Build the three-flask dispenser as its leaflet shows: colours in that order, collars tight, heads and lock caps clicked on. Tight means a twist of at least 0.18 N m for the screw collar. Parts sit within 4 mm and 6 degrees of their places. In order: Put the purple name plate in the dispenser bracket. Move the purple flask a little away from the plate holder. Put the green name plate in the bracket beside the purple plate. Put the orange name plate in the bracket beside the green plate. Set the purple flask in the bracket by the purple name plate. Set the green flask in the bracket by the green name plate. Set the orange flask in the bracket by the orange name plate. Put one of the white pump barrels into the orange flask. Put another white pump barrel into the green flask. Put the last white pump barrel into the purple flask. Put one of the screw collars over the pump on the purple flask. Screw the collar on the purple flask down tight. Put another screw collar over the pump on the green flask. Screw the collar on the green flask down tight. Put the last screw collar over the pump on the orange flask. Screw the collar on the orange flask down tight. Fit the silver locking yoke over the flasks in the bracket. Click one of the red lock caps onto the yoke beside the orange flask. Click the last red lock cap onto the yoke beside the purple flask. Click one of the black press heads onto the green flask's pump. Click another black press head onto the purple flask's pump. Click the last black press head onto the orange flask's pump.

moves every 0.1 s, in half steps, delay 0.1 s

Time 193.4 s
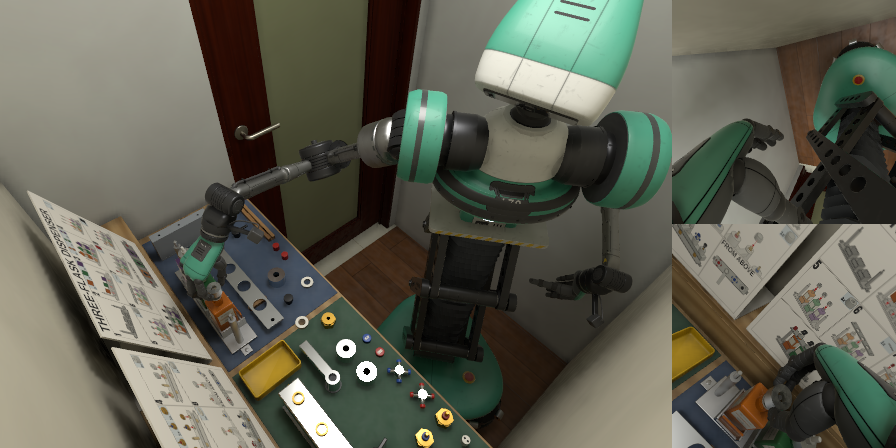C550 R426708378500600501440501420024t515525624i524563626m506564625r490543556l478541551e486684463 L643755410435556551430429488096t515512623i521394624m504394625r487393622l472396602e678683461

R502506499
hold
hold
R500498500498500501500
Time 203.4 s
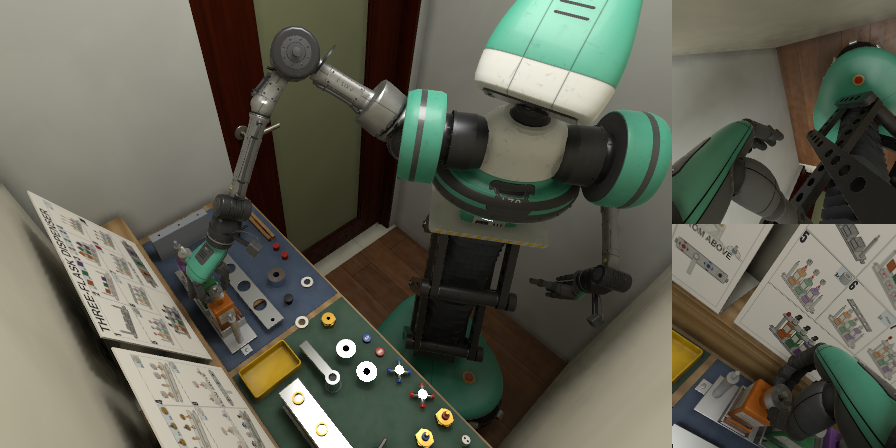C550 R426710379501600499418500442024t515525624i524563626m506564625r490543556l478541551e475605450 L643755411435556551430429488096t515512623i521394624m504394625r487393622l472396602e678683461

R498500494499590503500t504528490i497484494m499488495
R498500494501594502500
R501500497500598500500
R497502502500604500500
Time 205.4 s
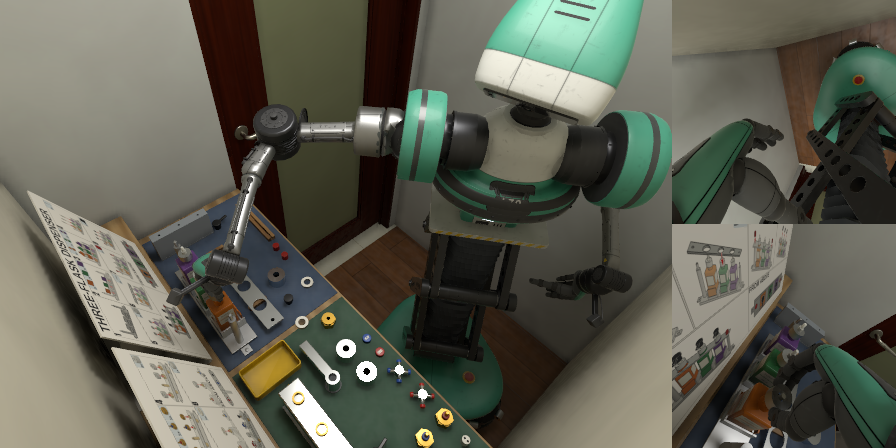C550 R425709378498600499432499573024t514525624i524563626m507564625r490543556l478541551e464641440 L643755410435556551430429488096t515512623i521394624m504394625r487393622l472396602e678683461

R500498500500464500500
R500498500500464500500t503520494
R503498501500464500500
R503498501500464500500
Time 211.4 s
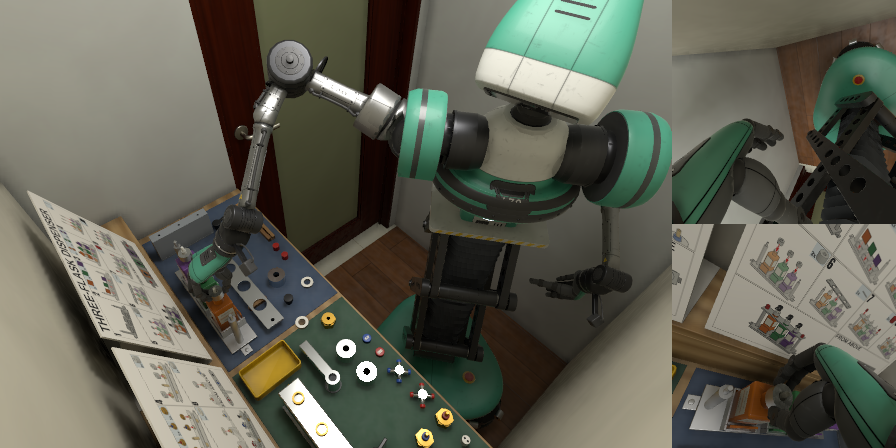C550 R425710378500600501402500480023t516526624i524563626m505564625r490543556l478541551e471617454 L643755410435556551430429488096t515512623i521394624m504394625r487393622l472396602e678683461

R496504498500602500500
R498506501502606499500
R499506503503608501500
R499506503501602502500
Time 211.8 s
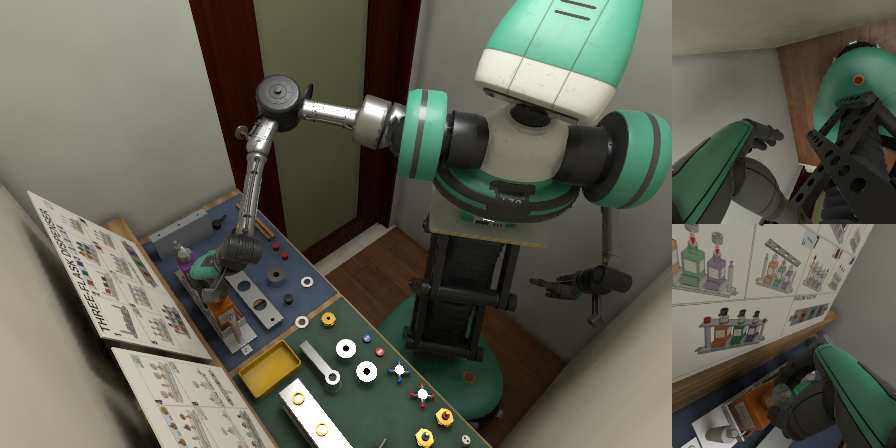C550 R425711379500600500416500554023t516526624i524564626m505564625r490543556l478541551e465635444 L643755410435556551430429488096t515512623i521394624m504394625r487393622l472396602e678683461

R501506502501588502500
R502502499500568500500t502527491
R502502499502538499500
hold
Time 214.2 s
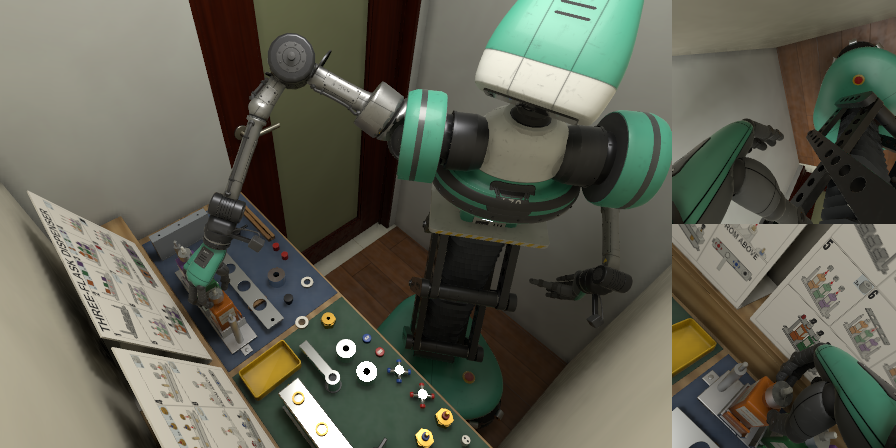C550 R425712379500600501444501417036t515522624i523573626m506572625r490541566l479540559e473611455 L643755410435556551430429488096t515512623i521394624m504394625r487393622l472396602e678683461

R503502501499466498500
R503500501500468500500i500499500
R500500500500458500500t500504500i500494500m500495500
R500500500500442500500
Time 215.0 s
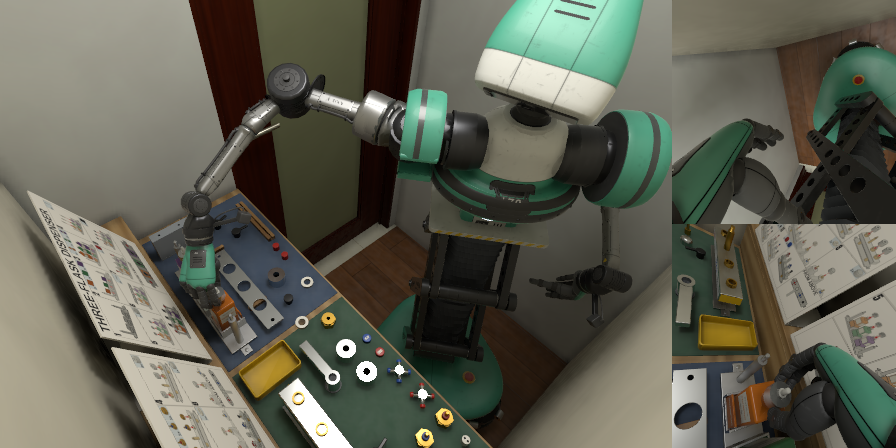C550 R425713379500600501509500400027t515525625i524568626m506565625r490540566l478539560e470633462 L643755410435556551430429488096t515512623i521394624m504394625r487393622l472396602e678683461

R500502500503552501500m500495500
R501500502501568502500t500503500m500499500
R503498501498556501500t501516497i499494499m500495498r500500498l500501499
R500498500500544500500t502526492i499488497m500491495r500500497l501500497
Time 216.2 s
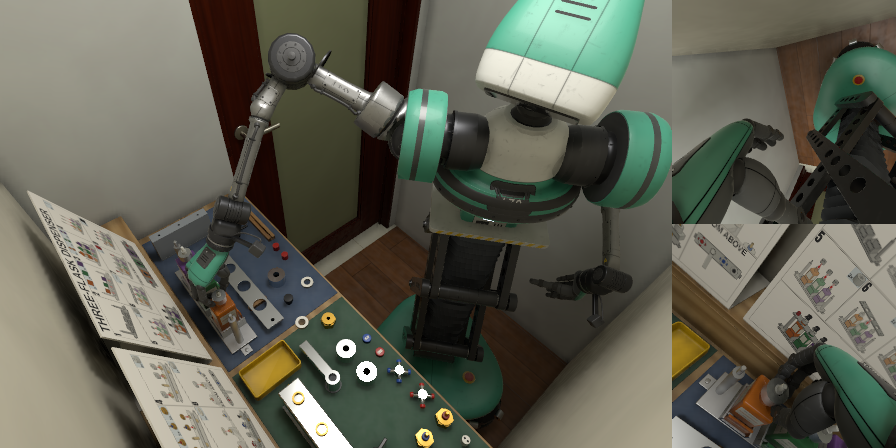C550 R426713379500600501427501432016t513530623i525567626m506556623r491540559l479540553e473611454 L643755410435556551430429488096t515512623i521394624m504394625r487393622l472396602e678683461

R498500501500530500500t505519494m500497499l500501498
R500500500500540500500t505518495m500498500r500501498
R502500499502568499500t505518494m500498499r499501499l500501499
R502500499502594499500t506521493i496483494m500497498
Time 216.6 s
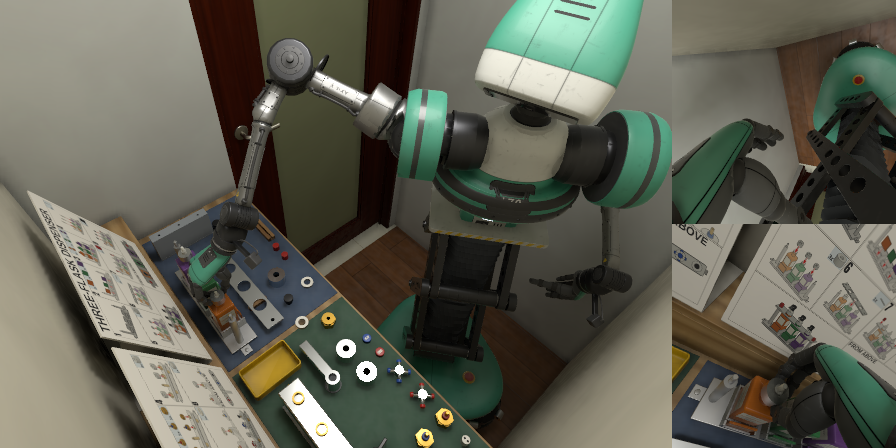C550 R425713379501600500408501460017t514530624i525567626m506556624r490541557l478541551e472616455 L643755410435556551430429488096t515512623i521394624m504394625r487393622l472396602e678683461

R499500498501606502500t506524491i496481493m500495497r499502499
R497498499501610502500t506527490i496479493m500494498
R499498498502610499500
R499498498502608499500
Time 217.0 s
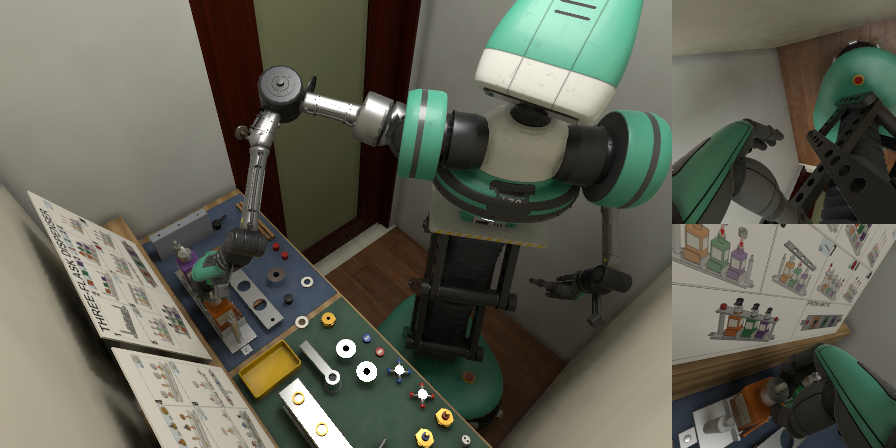C550 R425712379500600499412500547016t514530624i523567626m506555624r490543556l478542551e466631447 L643755410435556551430429488096t515512623i521394624m504394625r487393622l472396602e678683461

R500498500502608499500i497479492
R500500500502600499500t504518494i498486495m500497498
R503500501503572498500t501504499i500497499m500499500
Rt500499500i501501500m500501500
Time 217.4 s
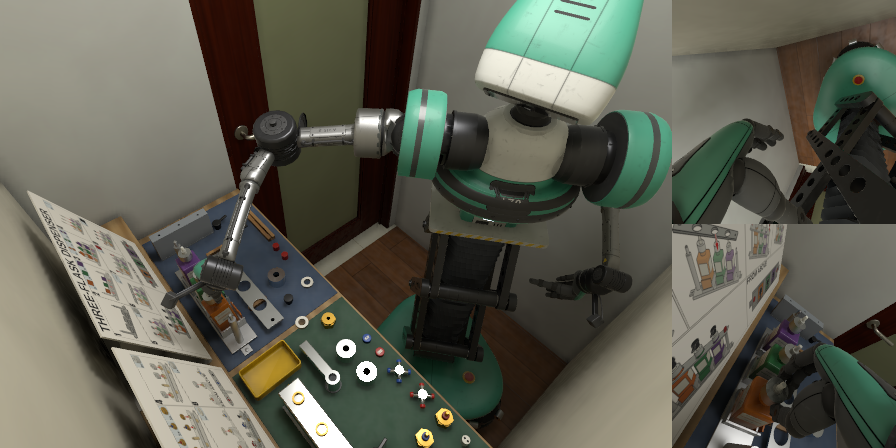C550 R425712379501600501455500589018t515530624i523568626m506556624r490543556l478542551e464648435 L643755410435556551430430488096t515512623i521394624m504394625r487393622l472396602e678683461

R500500500500474500500t500499500i500501500m500502500
R500500500498426501500t500498500i500502500m500502500
R501498502500402500500t500498500i500502500m500503500
R501498502500394500500t500493500i500505500m500511501r500499502l500499501
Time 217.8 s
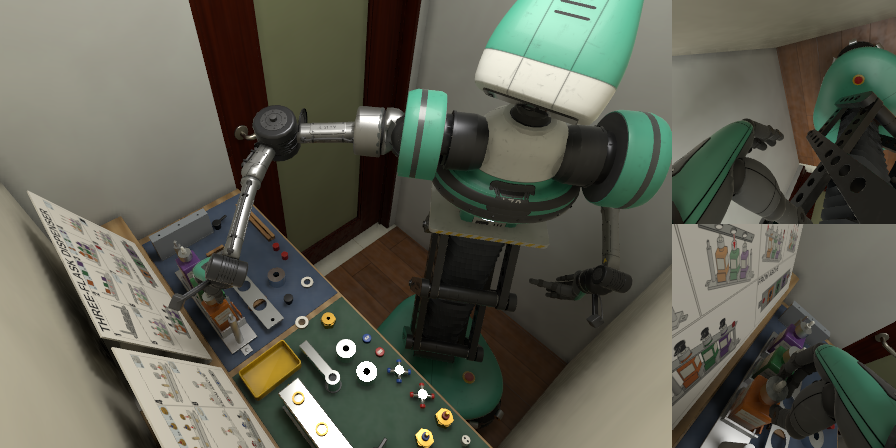C550 R425712379500600501415500553023t514527624i523572626m506558624r490543556l478542551e464639442 L643755411435556551430429488096t515512623i521394624m504394625r487393622l472396602e678683461

R499500498500392500500i500505499m500517501r501497503l500500503
R502500499499392498500i500502499m500512501r500498506l501498505e528410551
R502500499499392498500i500498500r500499504l500499503
R501500502497396499500r500500503l501497504
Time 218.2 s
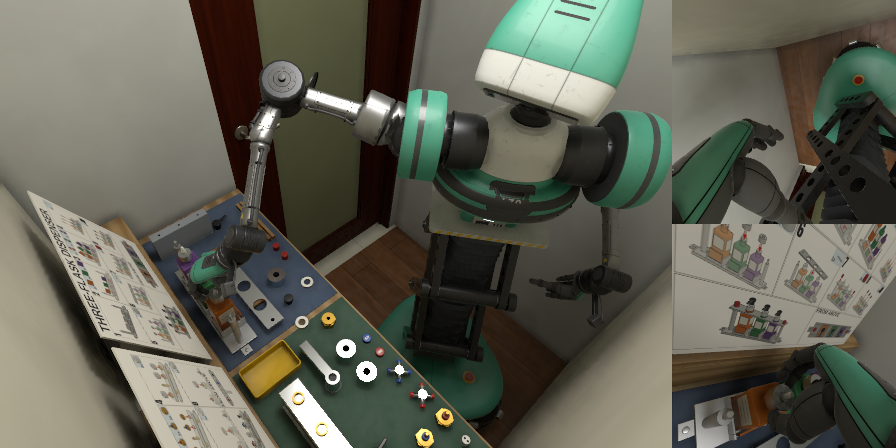C550 R425713378500600501401500485037t514522624i523574625m506572625r490540561l478540555e470620452 L643755410435556551430429488096t515512623i521394624m504394625r487393622l472396602e678683461

R499498503497404499500r500500502
R501500502499412498500r500500502l501499503
R499500498499430498500r500500502
R496498498497452499500r500500502
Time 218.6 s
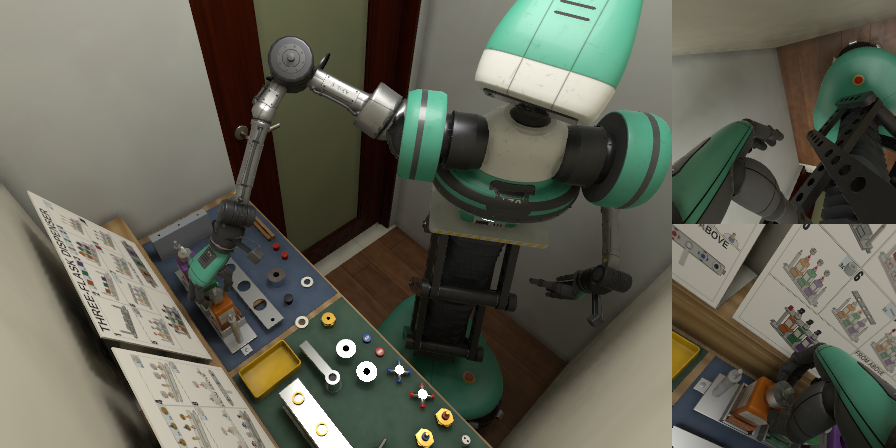C550 R426713379501600502430502429036t514521624i523572626m506572625r490540564l479538559e474610453 L643755410435556551430429488096t515512623i521394624m504394625r487393622l472396602e678683461

R494496499497466499500r500500502l500501501e502490492
R496498501498470501500
R497498502498470501500e493548546
R501502502500468500500
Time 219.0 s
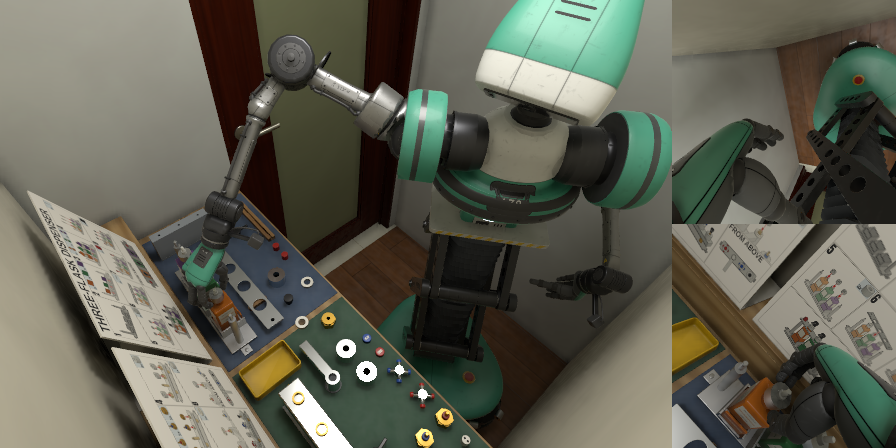C550 R425713379500600501448501414036t514521624i523572626m506572625r490540566l479539559e473613456 L643755410435556551430429488096t515512623i521394624m504394625r487393622l472396602e678683461

R500500500500466500500i500498500m500499501
R502500499500454500500t501504501i500494500m500496501
R502502499500440500500
R501500497500432500500t501504501i500494500m500494500
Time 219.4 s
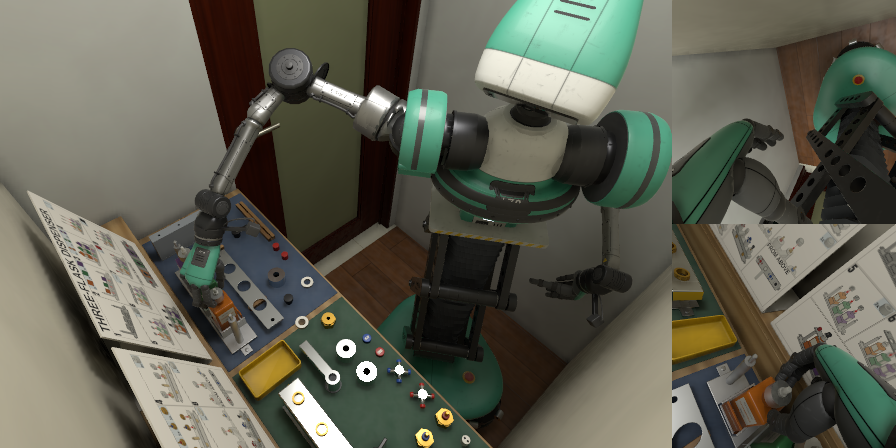C550 R425713379500600501485501401029t515524625i523568626m506569626r490540566l479539560e472627463 L643755410435556551430429488096t515512623i521394624m504394625r487393622l472396602e678683461

R502498499498440501500t500505500i500494500m500494500
R500498500497456499500t500501499i500499499m500494499
R500500500500474500500m500494499
Rt500511497i499493498m500496498
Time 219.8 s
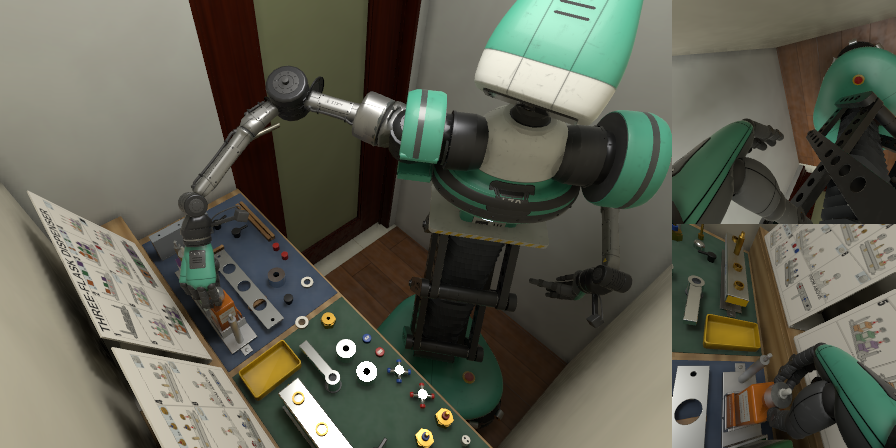C550 R425713379500600501514501401027t516523625i524567625m506563625r490540566l479539560e470633461 L643755410435556551430429488096t515512623i521394624m504394625r487393622l472396602e678683461

Rt501522494i499488497m500493497r500500498l500500498
R500498500500500500500t501527492i499486497m500491496r500500497l501500497
Rt501525493
Rr500500497l501501497
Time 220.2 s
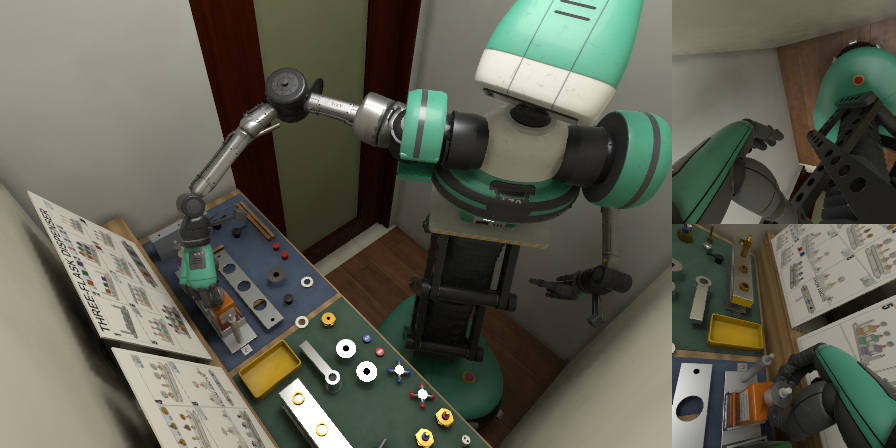C550 R425713379500600501514501401023t516526624i525566626m506563625r490540563l479539557e470634461 L643755410435556551430429488096t515512623i521394624m504394625r487393622l472396602e678683461

R498500501500528500500i497486496r500500497
R499500503503564501500l500500498
R499498503503570501500m499490496r500500497l500500498e515442511
R503498501500554500500t504526492i497485496m499488495l500500498
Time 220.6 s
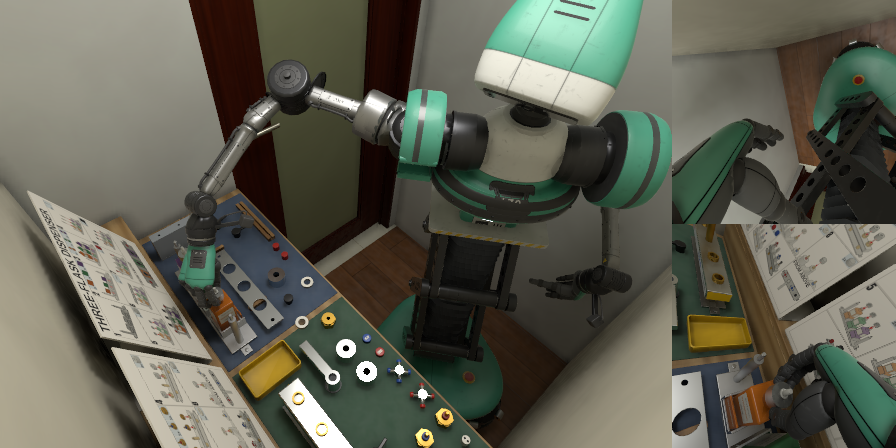C550 R425713379500600501479501402023t513526624i524565626m506564625r490540560l479540554e472627463 L643755410435556551430429488096t515512623i521394624m504394625r487393622l472396602e678683461

R502500499498542501500t505524493i498487496m500489496r500501497l500501498
R500502500501538502500l500501498
R498502501503538501500e505442462
R501500502502540499500e505444455
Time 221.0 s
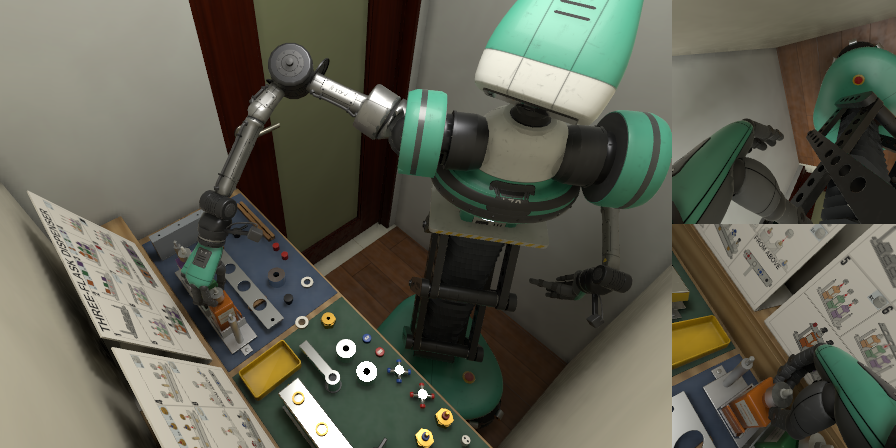C550 R425713379500600501452501413023t514526625i525565626m507563626r490541557l478541552e473615458 L643755410435556551430429488096t515512623i521394624m504394625r487393622l472396602e678683461

R504502499499536498500r499501499l500501499e504456461
R503502501499534498500t505526492i497486496m499489495e503482483
R501502502500534500500t505524493r500502499
R498502501500534500500t505527491i497485495m499488494
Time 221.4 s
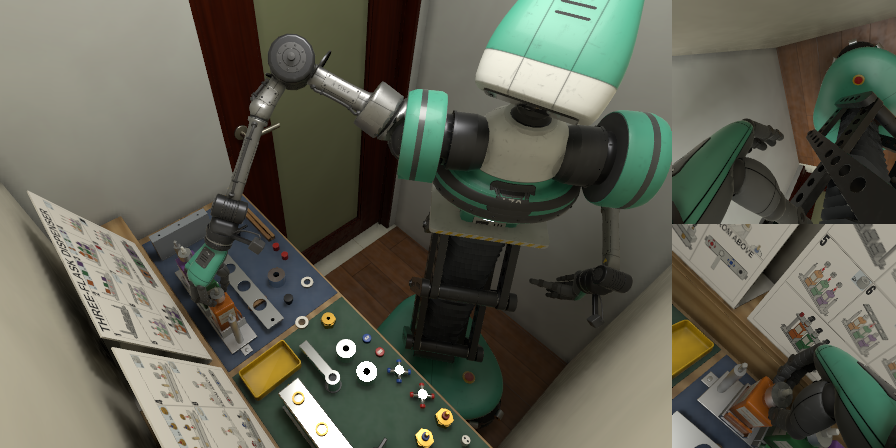C550 R426713379500600500429500430023t515526625i525565626m506563625r490542556l478542551e474611454 L643755410435556551430429488096t515512623i521394624m504394625r487393622l472396602e678683461

R498500501500534500500t505530489i496483494m499487494
R498502501502534499500t505533487i496482493m499486493
R500502500503550501500t505525492i497486496m500490496r499501499
R500500500503578501500
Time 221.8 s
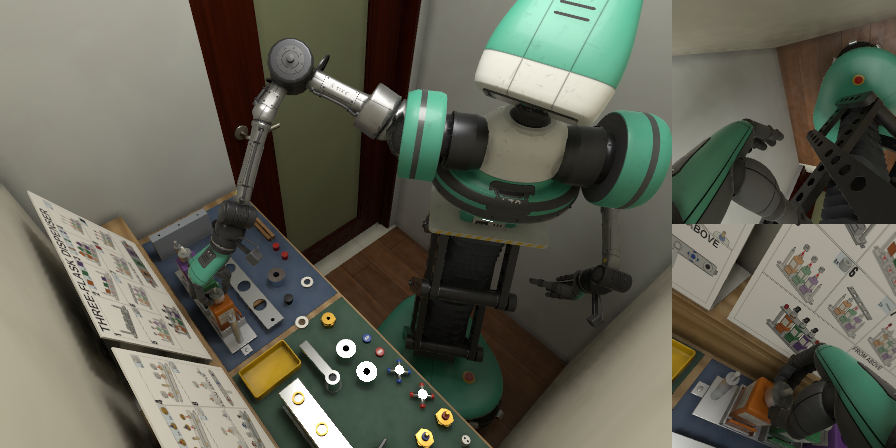C550 R425713379500600501410501457023t516526625i524566626m506563625r490543556l478542551e472615456 L643755410435556551430429488096t515512623i521394624m504394625r487393622l472396602e678683461

R500500500501600502500t504528490i498483495m500488495
R499500498500608500500t504531489i497481494m500487494
R499498498502610499500t504532487i497481493m499486493
R499498498502610499500
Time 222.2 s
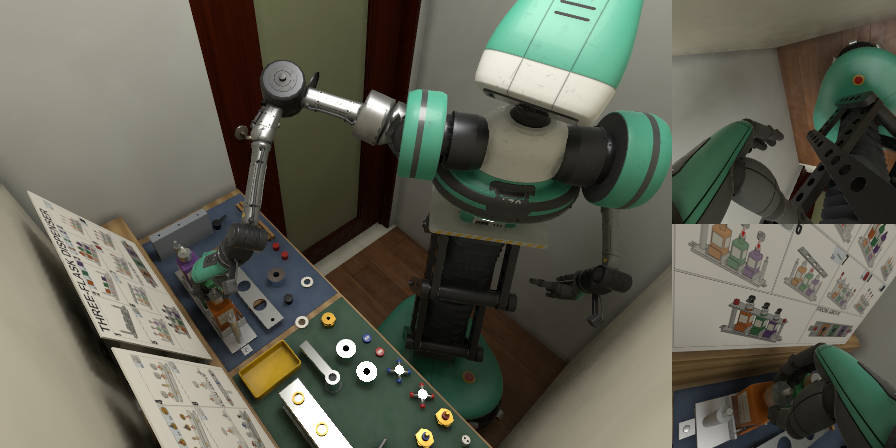C550 R425713379500600500403500524023t516527624i525565626m506563625r490543555l478542551e467628449 L643755410435556551430429488096t515512623i521394624m504394625r487393622l472396602e678683461

R499498498503608501500
R500498500502608499500
R503498501502592499500t502517495i498490497m501493497
R503500501502562499500t500499500i500499500m501500500e501544456
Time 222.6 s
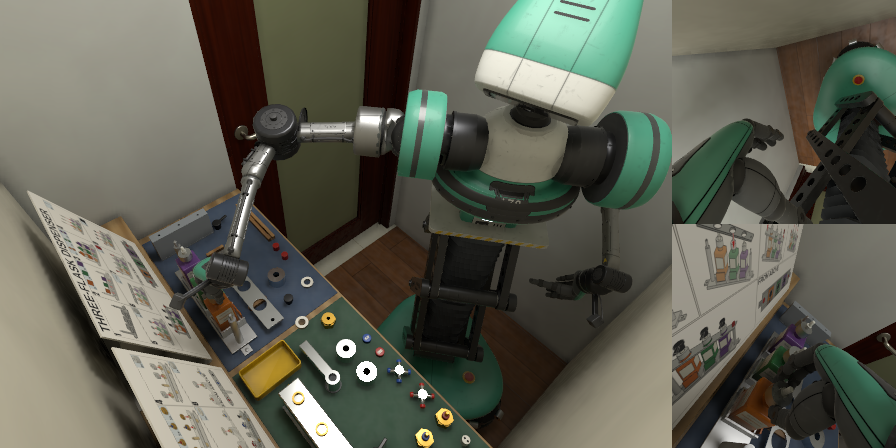C550 R425713379500600500451500587023t515526624i525566626m505563625r490543555l478542551e464647437 L643755410435556551430429488096t515512623i521394624m504394625r487393622l472396602e678683461

R500500500502512499500i500501500m500501500
R500498500500456500500t500499500i500502500m499502500
R501500502500418500500t500499500i500502500m499502500
R501498502500400500500t500498500i500502500m500503500
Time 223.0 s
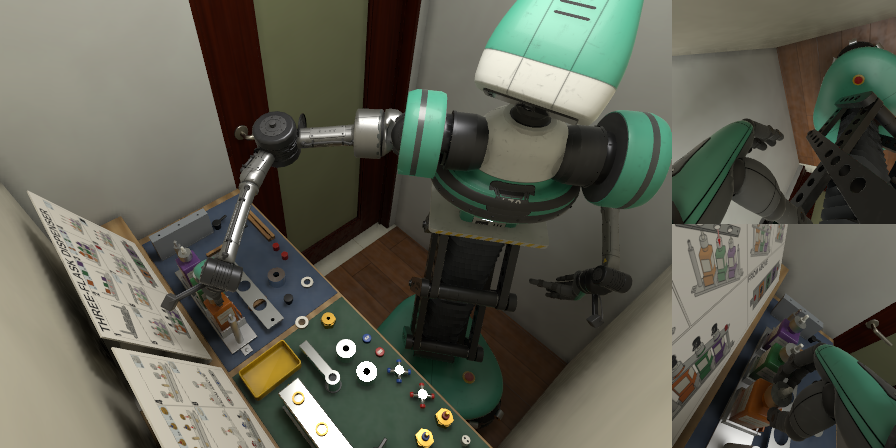C550 R425713379500600501423500564028t515524624i525568626m505566625r490543555l478542551e464642440 L643755410435556551430429488096t515512623i521394624m504394625r487393622l472396602e678683461

R500498500500392500500t500495500i499506500m501506500r500498504l501498502
R500498500499392498500t500497500i499504499m501506500l500499502e522414563
R502500499499392498500r500498507l501498505
R502500499497392499500r500500504l500499503
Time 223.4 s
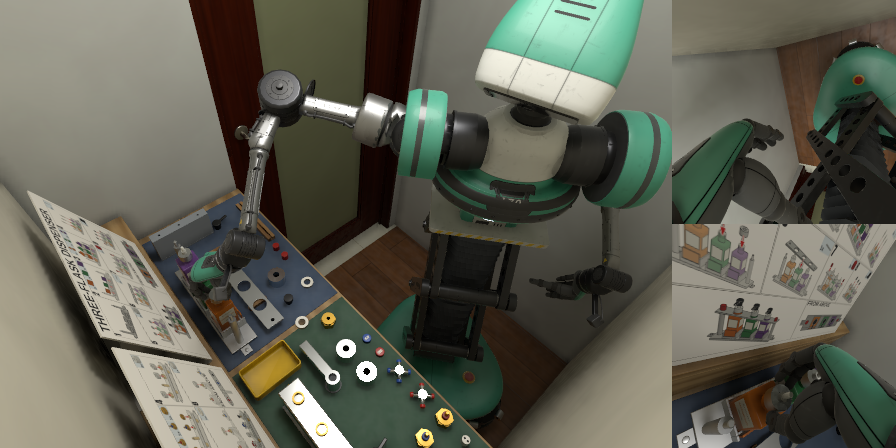C550 R425713378500600501400500500037t515520624i524572625m506572625r490541560l478540553e468625452 L643755410435556551430429488096t515512623i521394624m504394625r487393622l472396602e678683461

R501500502497398499500t500501500i499500500r500500503l501498503
R501498502499408498500r500500502l501499503
R501500502499416498500r500500502
R499500498497434499500r500500502e510462483
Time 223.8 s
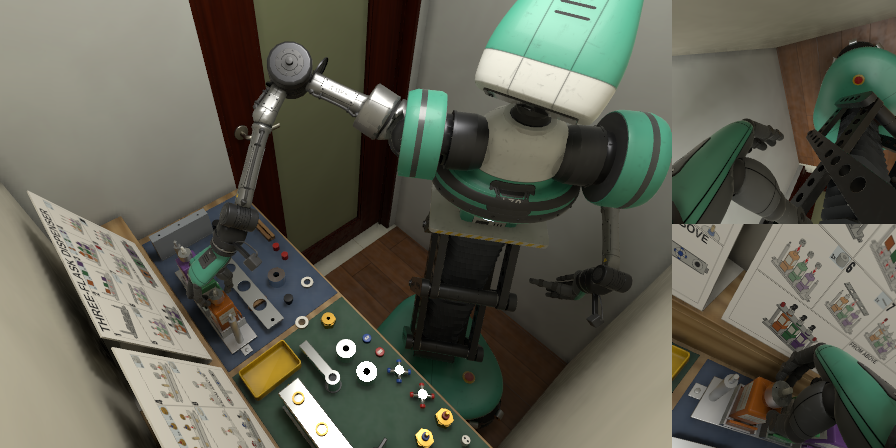C550 R426713379501600502428502431036t515521624i524572625m506572625r490541564l479539558e473614457 L643755410435556551430429488096t515512623i521394624m504394625r487393622l472396602e678683461

R496498498497454499500r500500502l500500501
R496496498497466499500l500500501
R496496501498468501500r500499501
R498498501498466501500
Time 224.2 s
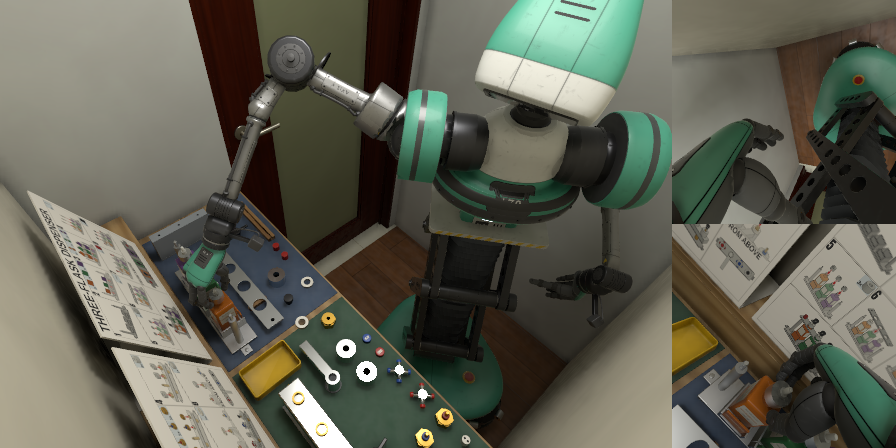C550 R425713379500600501446501416036t515521624i524572625m506572625r490541566l479539559e473613456 L643755410435556551430429488096t515512623i521394624m504394625r487393622l472396602e678683461

R500500500499466498500
R500500500500458500500t500505500i500495500m501495500
R502500499500444500500
R501500497500432500500t500505500i500495500m500495500
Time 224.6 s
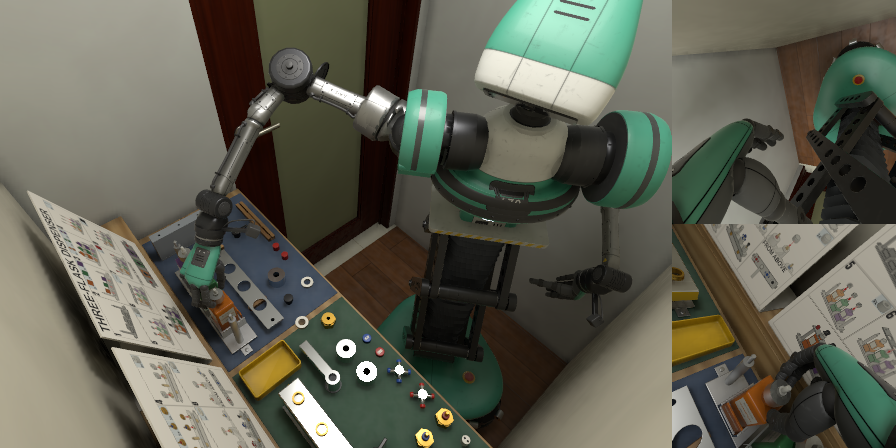C550 R425713379501600501481501402028t515525624i524569626m507568625r490540566l479539559e472626463 L643755410435556551430429488096t515512623i521394624m504394625r487393622l472396602e678683461

R501498497498436501500t500504500i500495500m500495500
R501498497498450501500t500499500i500499500m500495500
R500498500500484500500m500495500
R499500503502538499500t500505499i500496499m500498499
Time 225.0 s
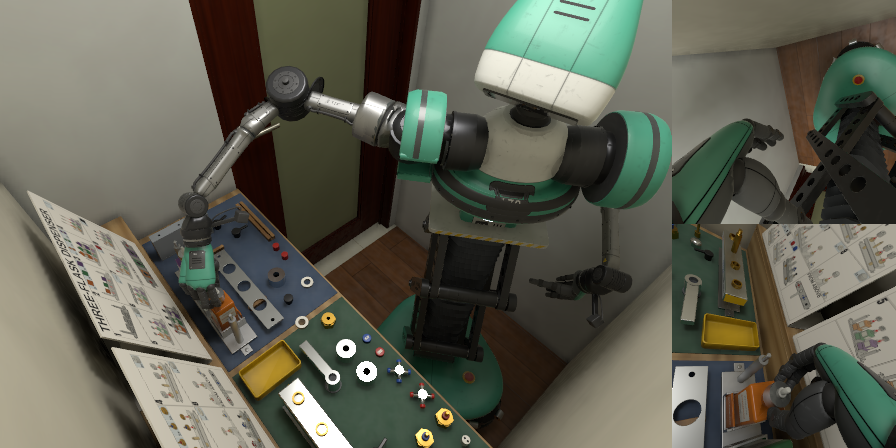C550 R425713379500600501508501400027t516524625i524568626m507564626r490540566l479539559e470633461 L643755410435556551430430488096t515512623i521394624m504394625r487393622l472396602e678683461

R499500503501568502500t501519496i499491498m499495498r500500498l500501499
R503498501501562502500t502527492i499487497m499491496r500500497l501500497
R502498499500548500500t503528490i498485495m499489495l501501497
R499500498500542500500t504521493i498486495m500492496r500500497e506444477
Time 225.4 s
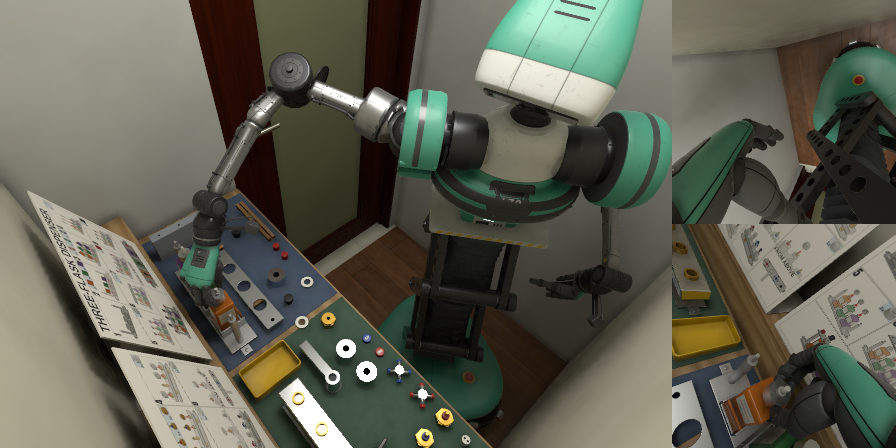C550 R425713379500600501465501406021t513529624i525568626m506562625r490540563l479539557e472624463 L643755410435556551430429488096t515512623i521394624m504394625r487393622l472396602e678683461

R498500501500540500500i497485495r500500497l501501498
R502500499500540500500t505519494l500500498
R503500498500538500500r500500497l500500498e505442448
R506502498500534500500e503476476
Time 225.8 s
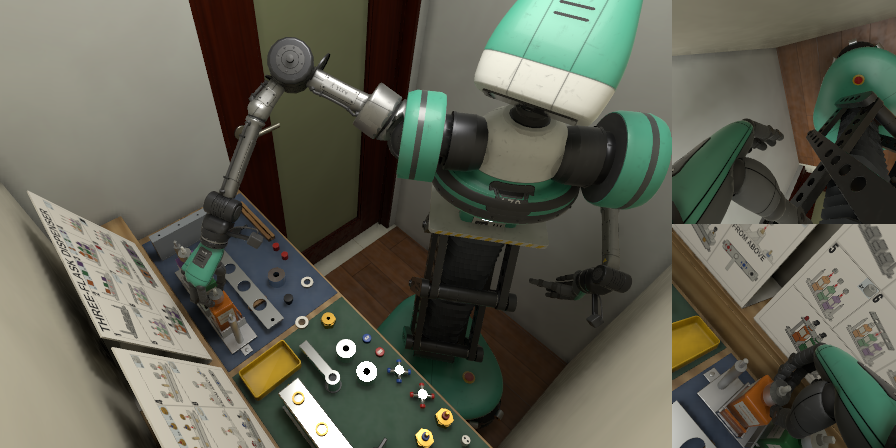C550 R425713379500600501440501420021t514529624i525567625m506562624r490540560l479540554e473610453 L643755410435556551430430488096t515512623i521394624m504394625r487393622l472396602e678683461

R503500501500532500500m500493497r500501497l500501498
R499502503500534500500
R498502501500534500500t505523492i497484495m500492497r500501498l500501498
R498502501500532500500t505522493r500501498
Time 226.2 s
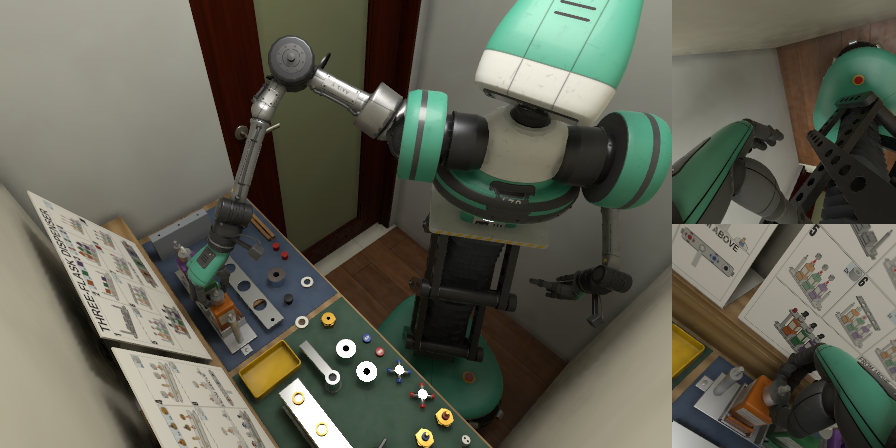C550 R425713379500600501423500436021t514529624i525567625m506562624r490541557l478541552e473613455 L643755410435556551430429488096t515512623i521394624m504394625r487393622l472396602e678683461

R502502499500546500500t506526490i496482494m500490496l500501499
R502502499502576499500t505523492i497483495m500492497r500501499
R502502499502598499500t505526490i497482494m500491496r500502499
R499500498501608502500t505529489i497480494m500489496
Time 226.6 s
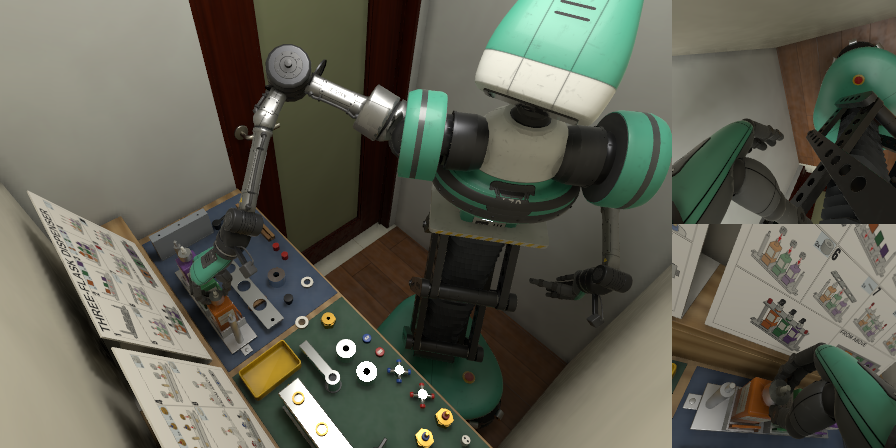C550 R425713379501600500402501482021t515529624i525567625m506562624r490542556l478542551e470620454 L643755410435556551430429488096t515512623i521394624m504394625r487393622l472396602e678683461

R497500499501610502500m500489495
R499500498502610499500i496480493
R499500498502608499500
R500500500502608499500
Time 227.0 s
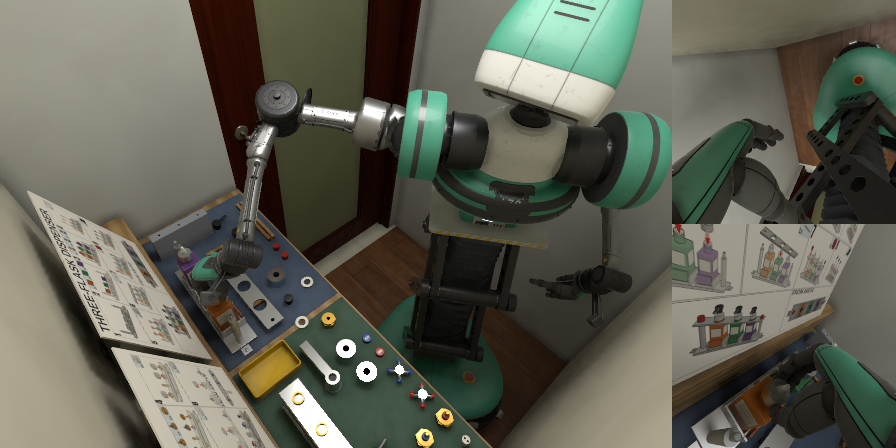C550 R425713379500600500419500558021t515529624i524568626m506561625r490543556l478542551e465638443 L643755410435556551430429488096t515512623i521394624m504394625r487393622l472396602e678683461

R501500502502594499500t503516495i498488497m500494497
R503500501502566499500t500502500i500499500m500499500e501546456
R500500500502520499500t500499500i500501500m500501500
R500500500500462500500t500499500i500502500m500502500
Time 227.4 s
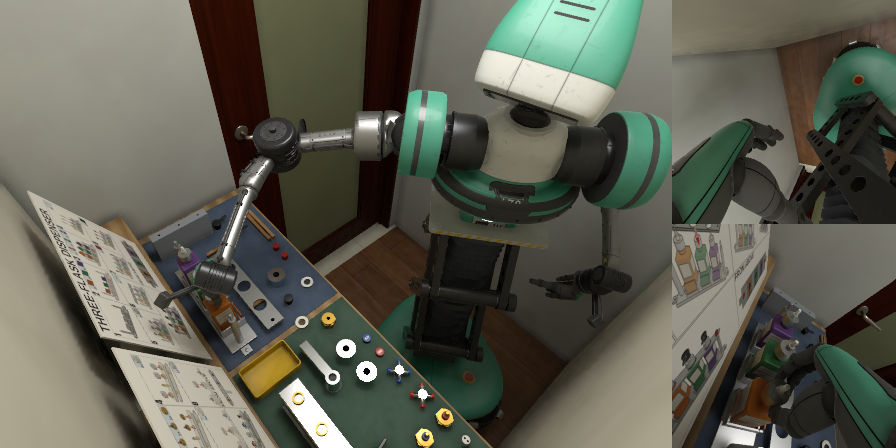C550 R425713378500600500454500589024t515527624i525569626m506562625r490543556l478542551e464648434 L643755410435556551430429488096t515512623i521394624m504394625r487393622l472396602e678683461

R499500503500420500500t500499500i500502500m500503500
R499500503500400500500t500498500i500502500m500503500
R501500502500394500500t500495500i500505500m500508501r500499502l500499501
R502498499500392500500i499503500r500498506l501498505
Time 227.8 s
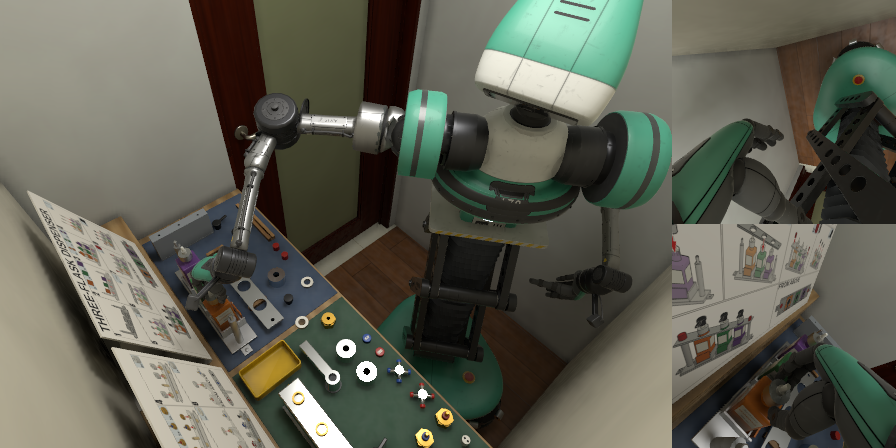C550 R425713379500600501409500541030t515524624i525572626m506566625r490543556l478542551e465634446 L643755410435556551430429488096t515512623i521394624m504394625r487393622l472396602e678683461

R502498499499392498500i499500499r500498504l500499504
R502500499499392498500m500502500r500497504l500499503
R501500502497396499500r500498504l501498503
R501500502496406498500
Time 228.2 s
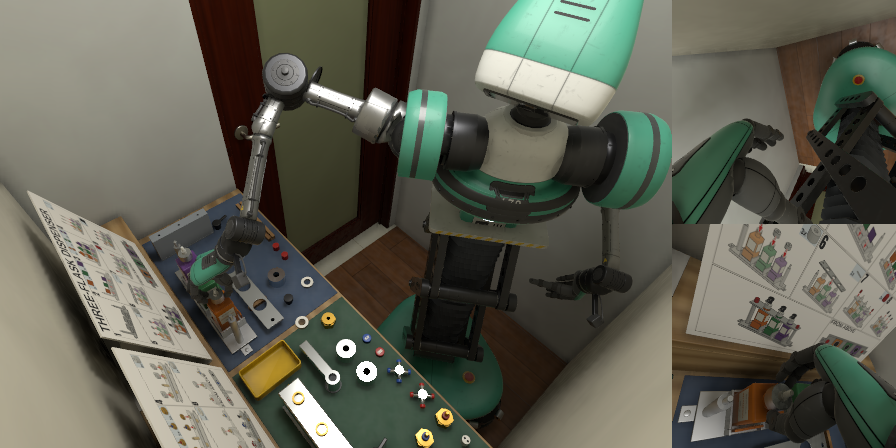C550 R425713379500600502407501463035t515521624i524572625m506571625r490539562l478539556e471618455 L643755410435556551430429488096t515512623i521394624m504394625r487393622l472396602e678683461

R501500502498416497500l501499503
R499498498497434499500r500500502
R497496495496452501500r500501501
R496498498498464501500r500501501l500501501
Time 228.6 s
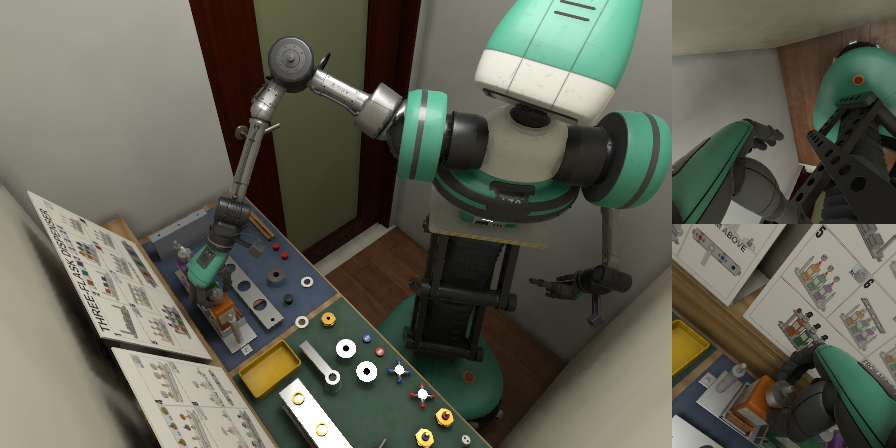C550 R426714379501600501436501423036t515521624i524572625m506572625r491539565l479538559e473611454 L643755410435556551430429488096t515512623i521394624m504394625r487393622l472396602e678683461

R496498501498468501500r500501501
R498498501500466500500
R500498500500464500500
R500500500500456500500t500505500i500496500m500495500
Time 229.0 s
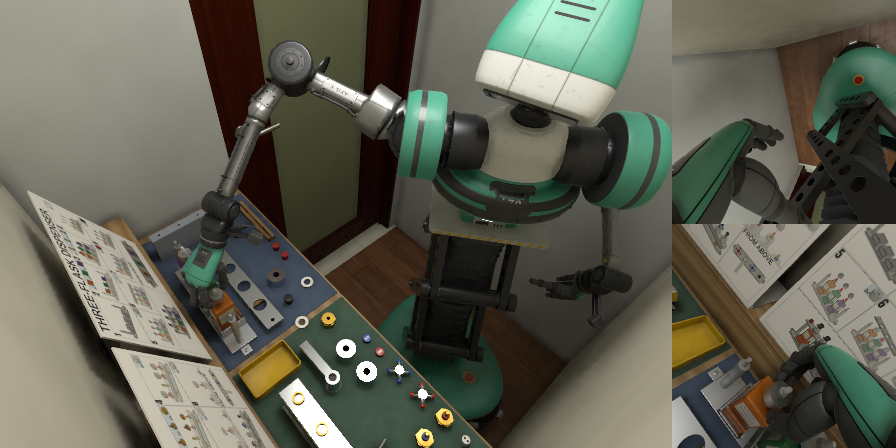C550 R425713379500600501457501410036t515521624i524572625m506572625r491540566l479539559e473619461 L643755410435556551430429488096t515512623i521394624m504394625r487393622l472396602e678683461

R500500500500444500500
R501500497500432500500t500505500i500496500m500495500
R501498497497436499500t500504500i500501500m500495500
R501496497497450499500t500499500i500501500m500495500
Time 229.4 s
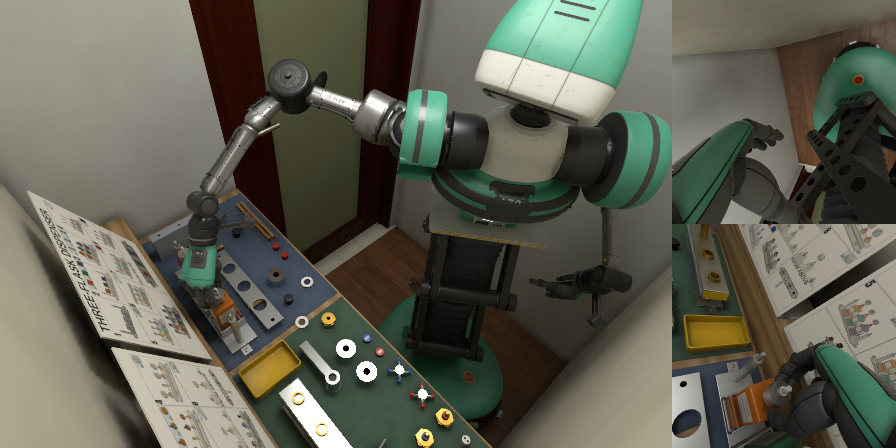C550 R425713379501600501499501400027t515526625i524569625m506566626r491540566l479539559e471632462 L643755410435556551430429488096t515512623i521394624m504394625r487393622l472396602e678683461

R500498500498468501500t500501500i500499500m500499500
Rt500510498i499495499m500497498r500500499l500500499
Rt501517495i499492498m500495497r500500497l500500497
Rt501514496m500494497l501500497
